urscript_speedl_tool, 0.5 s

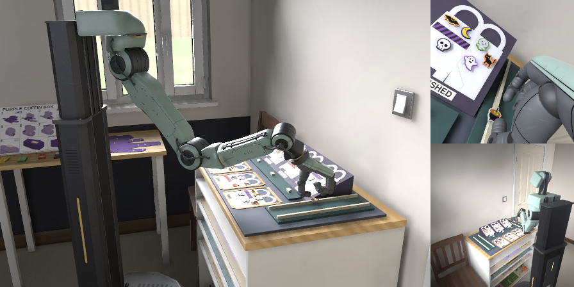R 328 577 1216, 2 100 1, 98 -2 18, 18, tips 22 30 129, 23 83 130, 8 52 90, -14 49 80. Base. Camera 619, -1 30 95, 100 2 0

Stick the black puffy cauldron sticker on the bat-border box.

speedl(in_tool([0.006, -0.004, 0.029, 0.00, 0.00, -0.02]), a=5)
rq_move(216)
set_thumb([0.000, 0.002, 0.000])
set_index([0.000, -0.002, 0.000])
set_middle([0.000, 0.000, 0.000])
set_ring([0.000, 0.000, 0.000])
set_base([0.000, 0.000, 0.000])
